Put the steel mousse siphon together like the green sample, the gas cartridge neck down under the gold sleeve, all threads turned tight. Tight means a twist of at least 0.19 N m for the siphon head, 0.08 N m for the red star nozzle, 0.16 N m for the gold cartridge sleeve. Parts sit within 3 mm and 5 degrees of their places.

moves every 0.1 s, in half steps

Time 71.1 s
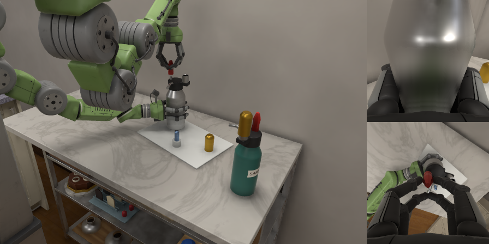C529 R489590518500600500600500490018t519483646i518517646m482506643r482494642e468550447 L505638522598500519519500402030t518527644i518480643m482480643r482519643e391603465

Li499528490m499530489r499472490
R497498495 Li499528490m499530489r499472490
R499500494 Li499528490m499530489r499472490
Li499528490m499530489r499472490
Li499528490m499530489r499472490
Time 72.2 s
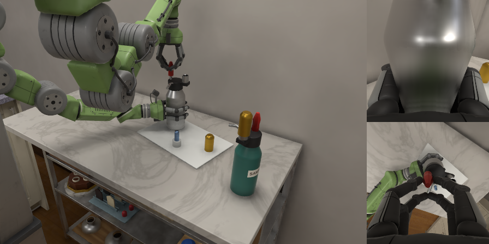C529 R489592518500600500600500490018t519483646i518517646m482506643r482494642e468551446 L505638522598500519519500402030t518527644i518481643m482480643r482519643e391603465

R498512497 Li499528490m499530489r499473490
R499512498 Li499528490m499530489r499473490
R496510498502506499500 Li499528490m499530489r499473490
R494504497500520500500 Li499528490m499530489r499473490
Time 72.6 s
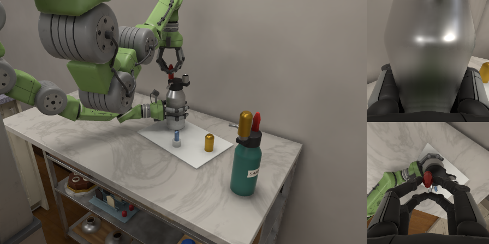C529 R489594518500600500599500490018t519483646i518517646m482506643r482494642e468553446 L505638522598500519519500402030t518527644i518481643m482480643r482519643e391603465

R492502498500540500500 Li499528491m499530489r499473491
R488502500500560500500 Li499528491m499530489r499473491
R488500503500580500500 Li499528490m499530489r499473490
R485500506500596500500e498510513 Li499528490m499530489r499472490
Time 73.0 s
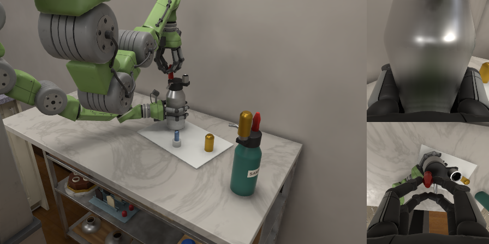C529 R488595518500600500587500451018t519483646i518517646m482506643r482494642e467556447 L505638522598500519519500402031t518527644i518480643m482480643r482519643e391603465

R486502508500606500500e498502513 Li499528490m499530489r499472490
R489502509500610500500e499498514 Li498528490m499530489r498473490
R492500510500610500500e500498516 Li498528490m498530489r498473490
R494500513501612502500e501500518 Li498528490m498530489r498473490
